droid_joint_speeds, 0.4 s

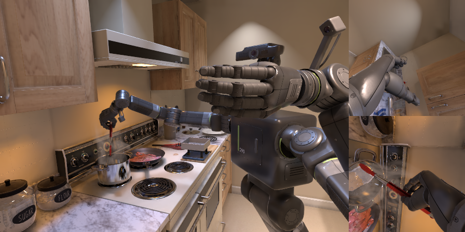R joints 89 50 -62 68 32 -91 -8, 580 -541 328, -16 -69 -70, 99 -10 -12, 5, tips 16 33 123, 21 55 125, 4 53 123, -12 51 120, -27 49 108. L joints 47 63 18 132 50 -82 131, 395 371 578, 83 -53 17, -55 -83 11, 96, tips 15 12 123, 21 -106 124, 4 -106 125, -13 -107 122, -28 -104 102. Torso joints 392. Base. Camera 550 687 567, -26 -95 -16, -96 27 -4

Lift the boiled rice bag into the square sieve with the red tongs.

[0.00, 0.00, 0.00, 0.00, 0.00, 0.00, 0.00, 1.00, 0.000, 0.000, 0.000, 0.000, 0.000, 0.000, 0.000, 0.000, 0.000, 0.000, 0.000, 0.000, 0.000, 0.000, 0.000, 0.00, 0.00, 0.00, 0.00, 0.00, 0.00, 0.00, 0.00, 0.000, 0.000, 0.000, 0.000, 0.000, 0.000, 0.000, 0.000, 0.000, 0.000, 0.000, 0.000, 0.000, 0.000, 0.000, 0.000, 0.000, 0.000, 0.000]
